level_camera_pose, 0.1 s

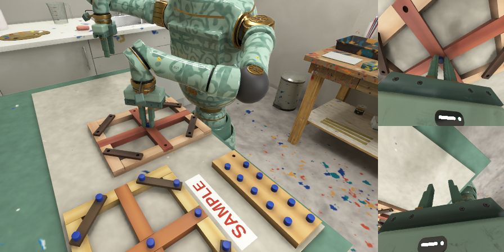R -338 314 941, -1 100 0, 18 0 98, 36. L -126 411 564, -1 100 -1, -98 -1 18, 14. Base. Camera 454, 1 60 80, 100 -1 0
R415579485499600500518500598036 L469603391499600499402499518014 B500500500

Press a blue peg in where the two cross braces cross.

L469603391500600500402500518030
